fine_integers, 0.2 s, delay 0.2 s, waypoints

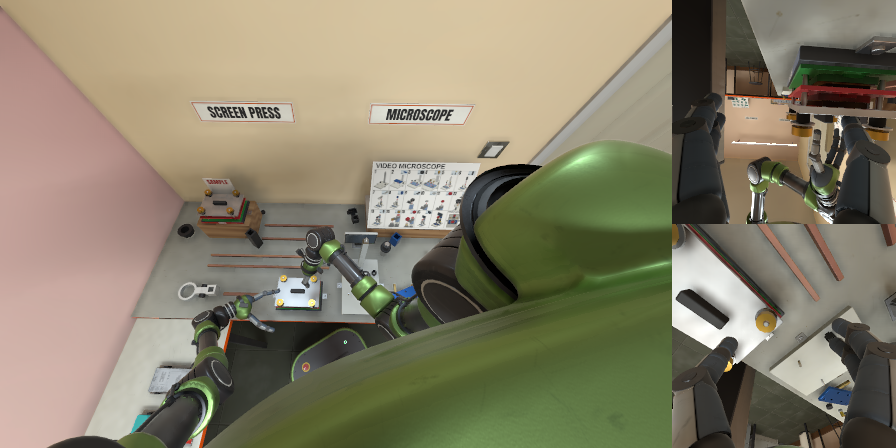R 396 -117 133, 1 -11 -99, 37 -92 10, 104, tips 0 -62 146, 12 59 147, -12 59 147. L 368 99 72, -46 -79 -40, 86 -51 2, 126, tips 0 75 145, 12 -74 147, -12 -74 147. Base. Camera 91 -33 1021, 46 -26 -85, -49 -87 0
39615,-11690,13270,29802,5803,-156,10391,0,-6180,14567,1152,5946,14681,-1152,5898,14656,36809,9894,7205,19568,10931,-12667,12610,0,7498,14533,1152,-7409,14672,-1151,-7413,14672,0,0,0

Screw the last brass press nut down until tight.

39594,-9513,11752,28638,12915,-46,7070,0,-4397,14583,1152,4188,14688,-1151,3998,14663,36734,9904,7005,19589,11315,-12676,12563,0,7515,14525,1152,-7403,14622,-1151,-7416,14623,-26,-12,6
